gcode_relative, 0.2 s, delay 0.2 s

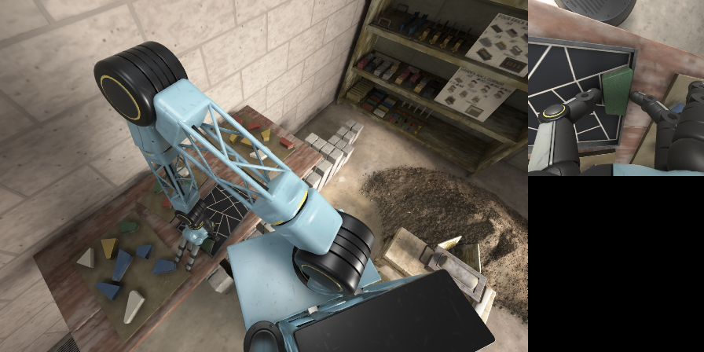R 336 359 41, -10 11 -99, -64 76 15, 48, tips 0 -37 175, 30 120 161, 0 35 178, -30 120 161. Base. Camera 5 182 1024, 49 -17 -85, -32 -95 0

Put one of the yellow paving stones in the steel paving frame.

G91 G1 X7.7 Y-4.2 Z27.7 A0.0 B0.0 C-1.5 S59.3
